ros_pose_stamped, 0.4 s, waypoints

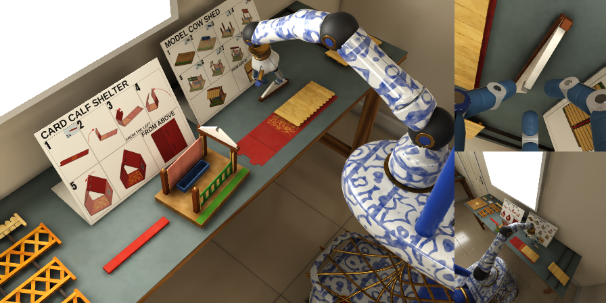R 626 -69 68, -1 -41 -91, 100 -4 1, 33, tips 0 -25 146, 21 12 147, -22 12 147. Base. Camera -185 1017 1207, 45 -48 -75, -73 -69 0
pose: {position: {x: 0.6265, y: -0.0695, z: 0.0678}, orientation: {x: 0.707, y: 0.676, z: -0.147, w: 0.150}}
gripper: {position: 0.0333}
thumb: {thumb_x: 0.0000, thumb_y: -0.0245, thumb_z: 0.1462}
index: {index_x: 0.0212, index_y: 0.0124, index_z: 0.1466}
middle: {middle_x: -0.0215, middle_y: 0.0124, middle_z: 0.1469}
base: {forward: 0.0000, left: 0.0000, turn_left: 0.000}

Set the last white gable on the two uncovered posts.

pose: {position: {x: 0.6242, y: -0.0681, z: 0.0502}, orientation: {x: 0.702, y: 0.679, z: -0.152, w: 0.150}}
gripper: {position: 0.0334}
thumb: {thumb_x: 0.0000, thumb_y: -0.0246, thumb_z: 0.1462}
index: {index_x: 0.0213, index_y: 0.0124, index_z: 0.1465}
middle: {middle_x: -0.0216, middle_y: 0.0125, middle_z: 0.1468}
base: {forward: 0.0000, left: 0.0001, turn_left: 0.000}
